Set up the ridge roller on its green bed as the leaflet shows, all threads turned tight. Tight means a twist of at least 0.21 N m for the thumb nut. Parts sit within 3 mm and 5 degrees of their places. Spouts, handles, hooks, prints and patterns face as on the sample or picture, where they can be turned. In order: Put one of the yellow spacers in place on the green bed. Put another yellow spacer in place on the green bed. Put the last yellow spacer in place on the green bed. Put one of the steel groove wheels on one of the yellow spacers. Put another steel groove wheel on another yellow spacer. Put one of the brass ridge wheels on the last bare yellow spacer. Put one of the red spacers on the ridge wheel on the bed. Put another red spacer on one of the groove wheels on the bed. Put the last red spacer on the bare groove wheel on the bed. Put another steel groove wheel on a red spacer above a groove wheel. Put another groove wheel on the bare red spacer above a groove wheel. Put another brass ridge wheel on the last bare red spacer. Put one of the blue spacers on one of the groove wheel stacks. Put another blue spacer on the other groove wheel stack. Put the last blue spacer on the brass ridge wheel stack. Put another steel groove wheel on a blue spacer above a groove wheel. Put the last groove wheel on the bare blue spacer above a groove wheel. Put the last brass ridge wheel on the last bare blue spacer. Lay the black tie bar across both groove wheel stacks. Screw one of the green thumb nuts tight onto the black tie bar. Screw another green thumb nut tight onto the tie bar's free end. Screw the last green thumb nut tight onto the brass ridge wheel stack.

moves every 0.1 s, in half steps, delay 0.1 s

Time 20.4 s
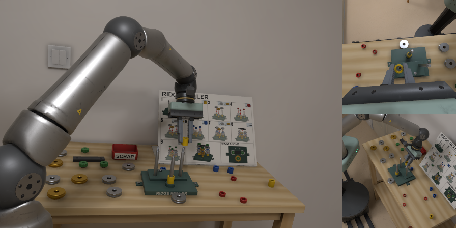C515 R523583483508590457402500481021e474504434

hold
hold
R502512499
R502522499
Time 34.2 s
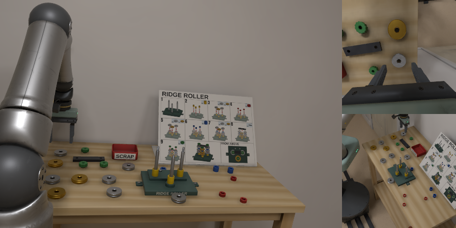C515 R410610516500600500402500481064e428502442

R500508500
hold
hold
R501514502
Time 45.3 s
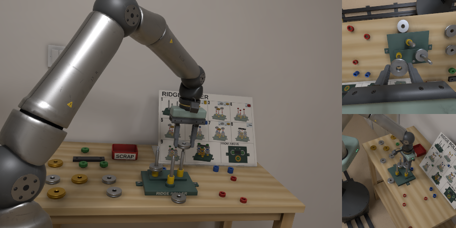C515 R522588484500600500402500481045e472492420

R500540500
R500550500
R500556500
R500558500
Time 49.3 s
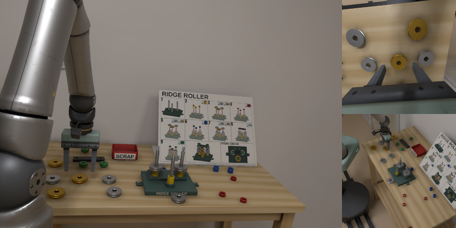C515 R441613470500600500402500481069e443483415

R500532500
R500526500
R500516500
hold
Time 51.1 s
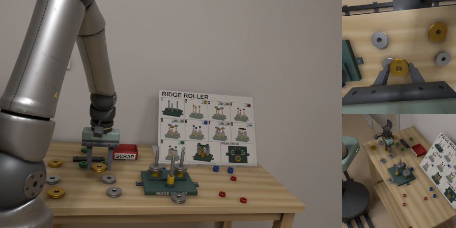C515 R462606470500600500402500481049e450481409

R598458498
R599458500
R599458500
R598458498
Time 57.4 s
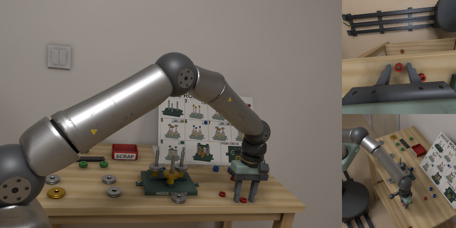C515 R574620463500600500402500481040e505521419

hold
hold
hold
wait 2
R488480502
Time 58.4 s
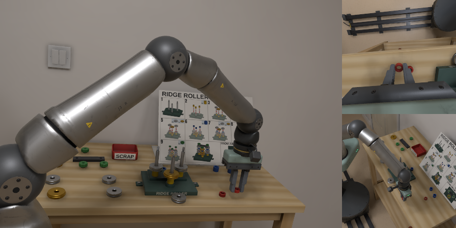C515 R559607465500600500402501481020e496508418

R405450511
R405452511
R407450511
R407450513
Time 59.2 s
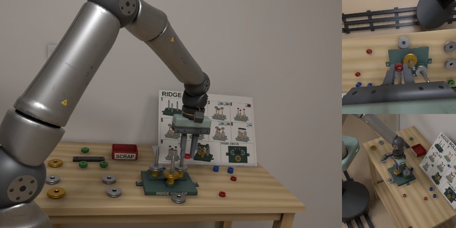C515 R520587469501600500402501481020e467486409

R459498505
R482506502
R494502502
hold
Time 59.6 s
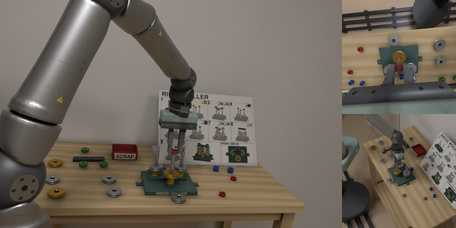C515 R514587470500600500402500481020e465484408

hold
R502510499
R501522497
R500532500
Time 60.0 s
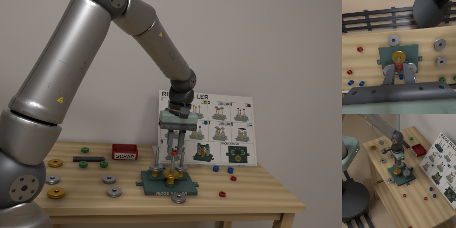C515 R514590470500600500402500481020e466485409

R500540500
R500550500
R500554500
R500544500
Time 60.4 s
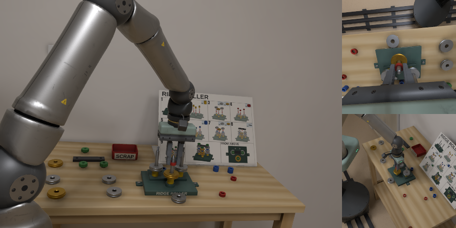C515 R514600470500600500402500481020e469488413

R500528500
R499512498
R500504500500500500512
hold
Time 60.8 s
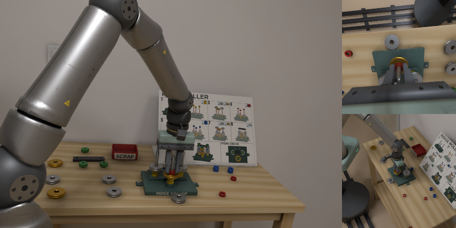C515 R514604470500600500402500481024e470489414

hold
hold
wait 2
R500474500
R500446500
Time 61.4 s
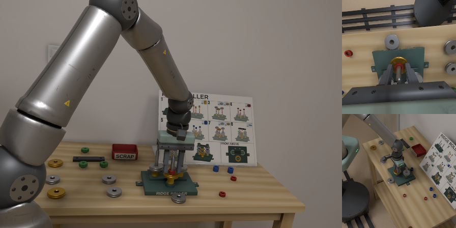C515 R514602470500600500402500481032e469488413

R504422499
R516416499500500500508
R548452499
R579502498
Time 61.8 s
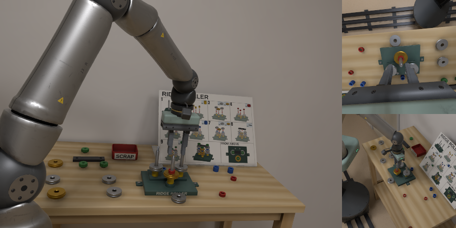C515 R519587470500600501402501481040e467485409

R594538497
R593550496
R592554498
R590554499
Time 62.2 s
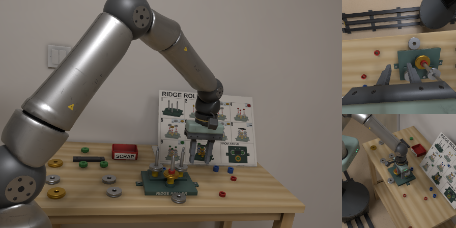C515 R540597470500600500402500481040e482495415

R587554497
R581552497e554558525
R554546499
R523538501
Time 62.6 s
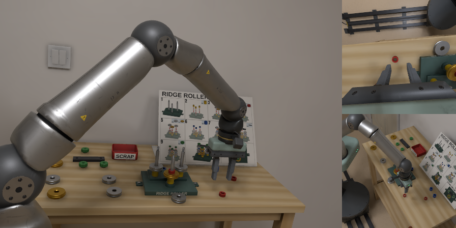C515 R557609469500600500402500481040e493507420

R508520499
hold
hold
hold
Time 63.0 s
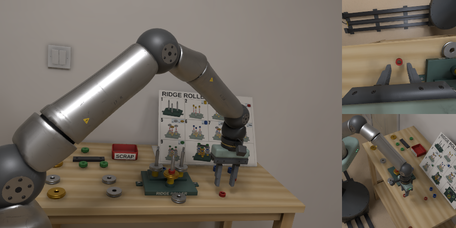C515 R558611469500600500402500481040e494509421

R500516500
R500530500
R500534500
R498532501
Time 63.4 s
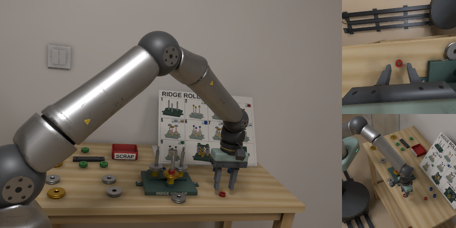C515 R558616469500600500402500481040e496511422

R498524501
R500516500
hold
hold
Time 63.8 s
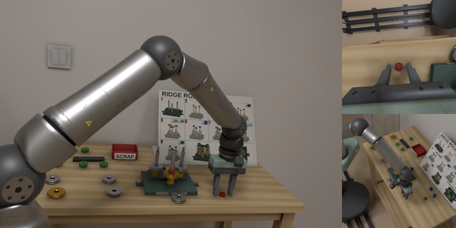C515 R557620469500600500402500481040e497513422

R500500500500500500470
hold
hold
hold
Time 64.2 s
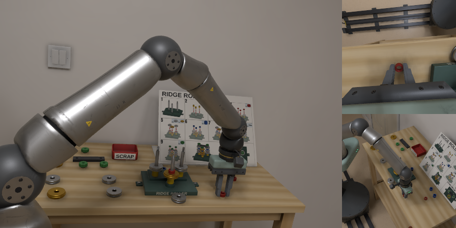C515 R557620469500600500402500481021e497513422

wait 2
R489478504
R475456506
R447444511
R425444514
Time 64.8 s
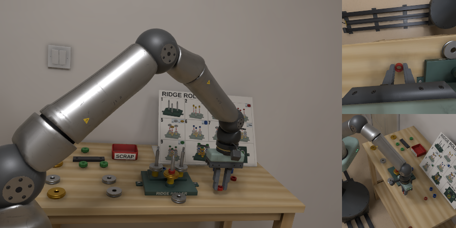C515 R551612471500600500402500481021e491506421

R413442517
R413444517
R412446520
R410446520
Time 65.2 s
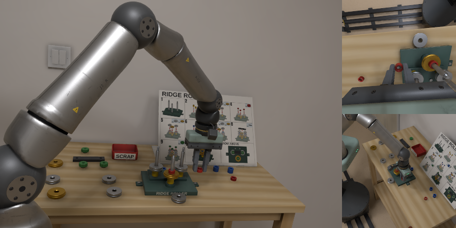C515 R532599474500600500402501481021e477494418

R411448518
R411448518
R411450518
R416458518
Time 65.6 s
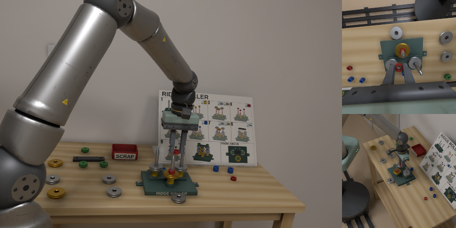C515 R511587478500600500402501481021e465486413

R435478512
R461496508
R483504505
R494502502
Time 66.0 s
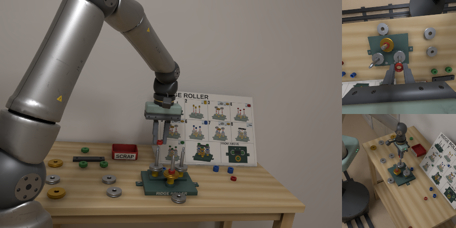C515 R501585480500600500402500481021e460484411

hold
hold
R502510499
R502520499
R500528500
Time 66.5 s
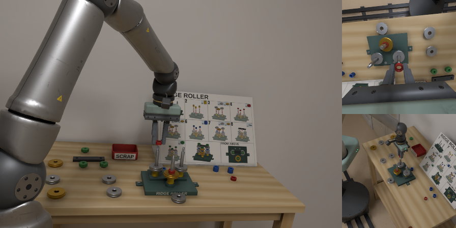C515 R501586480500600500402500481021e460485412

R500530500
R500534500
R500540500
R500548500
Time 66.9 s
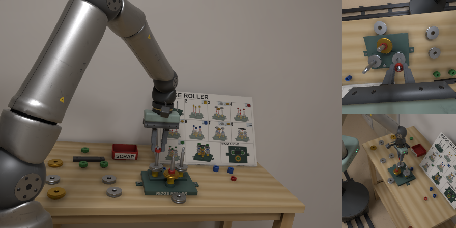C515 R501594480500600500402500481021e462487415

R500550500
R500538500
R500524500
R500512500
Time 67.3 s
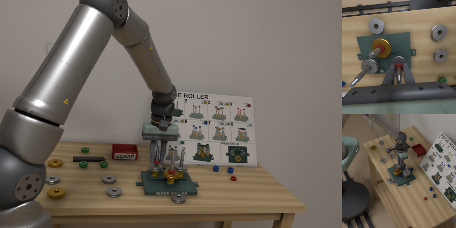C515 R501604480500600500402500481021e465489419

R500506500500500500511
hold
hold
hold
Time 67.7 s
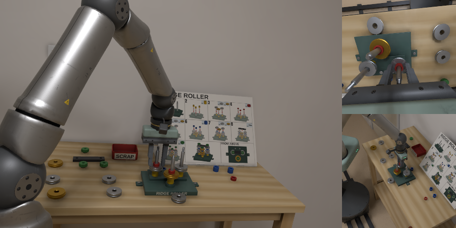C515 R501604480500600500402500481032e465489419

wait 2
R500472500
R500440500
R500414500
R508404504500502500508
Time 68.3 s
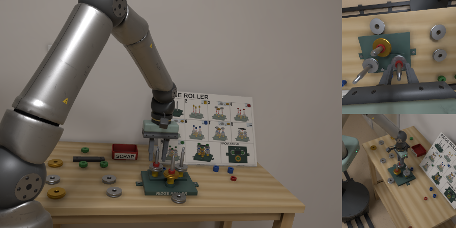C515 R501595480500600500402500481032e462486414

R537420509503504501500
R569448518504504501500
R591486523504504501500
R596516526507504502500
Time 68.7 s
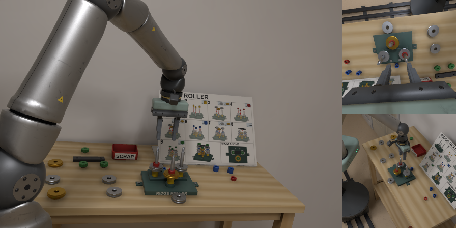C515 R512580483500600503401500484040e466487414

R601530529507506502500
R603532528506506500500
R601532529508506499500
R603530528508506499500
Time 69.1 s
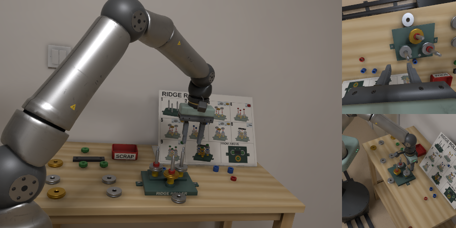C515 R537587490498600508401499488040e481499422

R601530529508506499500
R601532529508506499500
R601530527508506499500
R599534527508506499500
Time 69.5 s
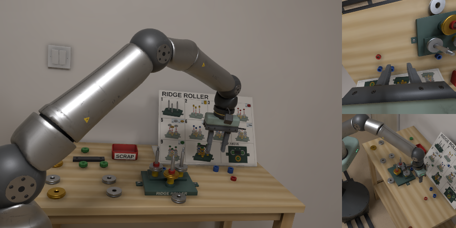C515 R557593496499599513400500492040e496517428

R581552524506504498500
R560570517504504499500
R531564511504502499500
R509548503
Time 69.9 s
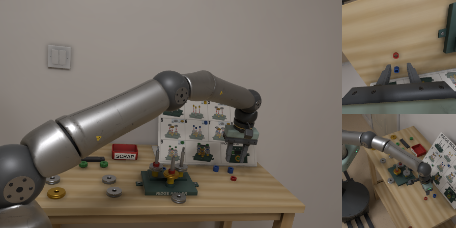C515 R573606501499599517400499496040e506538432

R500524500
hold
hold
hold
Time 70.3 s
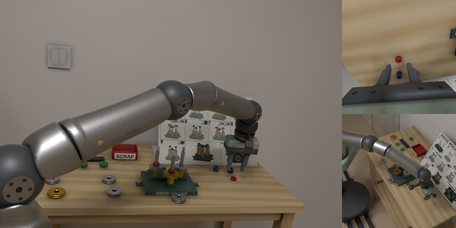C515 R573610501499598517400500495040e506538432

R500514500
R500530500
R500536500
R500532500
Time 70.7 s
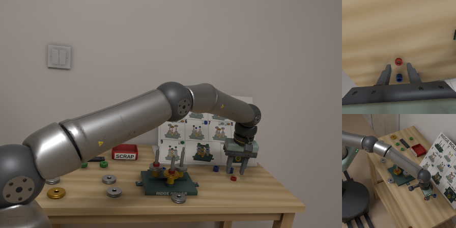C515 R573615501499598517400500495040e507540433

R500524500
R500516500
hold
R500502500
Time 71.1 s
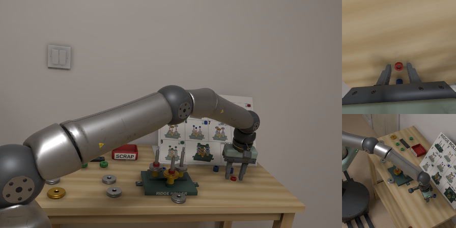C515 R573619501499598517400500495040e507541433

R500500500500500500470
hold
hold
hold
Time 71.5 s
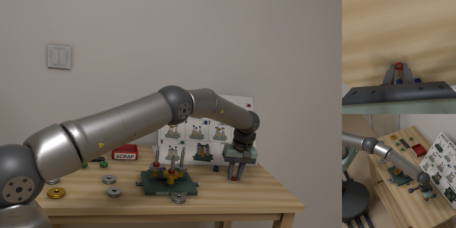C515 R573619501499598517400500495021e507541433

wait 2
R491480497
R477458493500498500500
R453442485500496500500
R433442479498494501500
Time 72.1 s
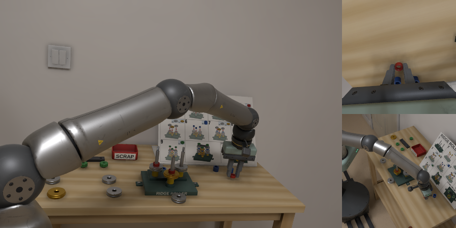C515 R570613500499598518400500494021e503530431

R421440477498494501500
R419444476500494500500e442406475
R416446474501492502500e441414473
R416446474499492503500
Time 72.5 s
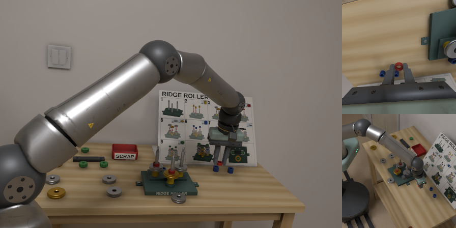C515 R552600494499598518401501490021e490508424

R419446476498494501500
R417448476498494501500
R417450476501494502500
R423458476501494502500
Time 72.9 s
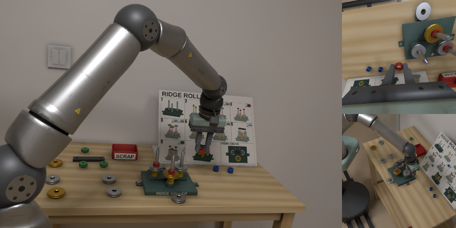C515 R534588488498598517401500485021e477493416

R442476483498494501500
R463496491
R484504497
hold
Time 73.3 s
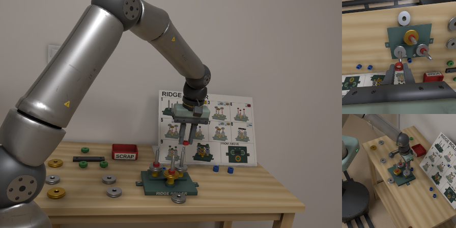C515 R523584485497599517402500482021e472488412

R500500500
hold
R500502500
R500510500
R500520500
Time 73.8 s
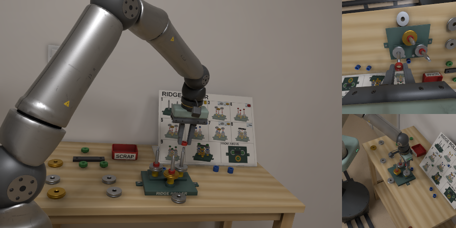C515 R522585485497599517402500482021e472489412

R500526500
R500530500
R500534500
R499540498
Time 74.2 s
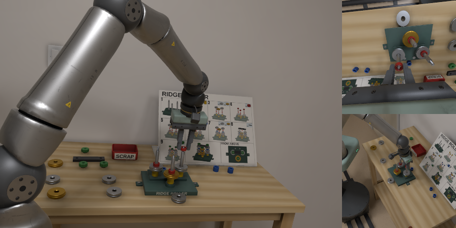C515 R522591485497599517402500481021e474490414

R500548500
R500552500
R500540500
R500522500
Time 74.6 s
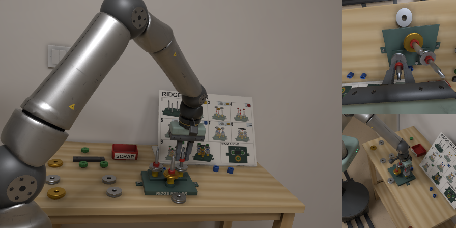C515 R522601485497599517402500482021e477493417

R500512500
R500506500500500500511
hold
hold
